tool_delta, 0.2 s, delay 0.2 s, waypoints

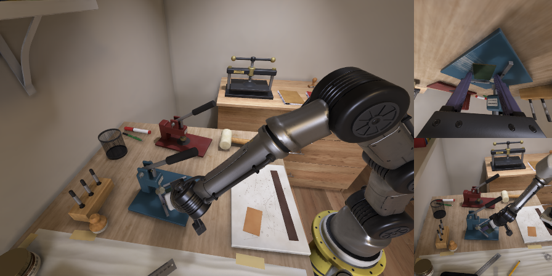R -102 491 332, -32 76 57, -87 0 -49, 52. Camera 518, 0 63 78, 100 0 0

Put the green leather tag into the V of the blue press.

R497500495500500500460
